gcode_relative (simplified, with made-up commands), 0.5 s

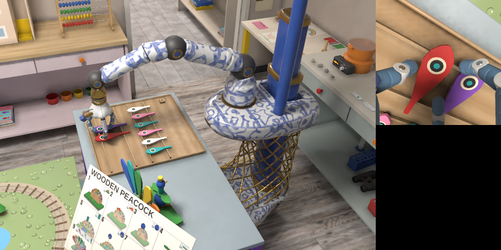R 680 -28 50, 1 0 -100, 2 -100 0, 60, tips 0 -38 147, 33 19 146, -33 19 146. Base. Camera 835 1339 1140, -29 -73 -62, -94 35 2

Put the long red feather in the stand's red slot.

G91 G1 X0.2 Y0.5 Z-25.3 A0.0 B0.0 C0.0 S63.5
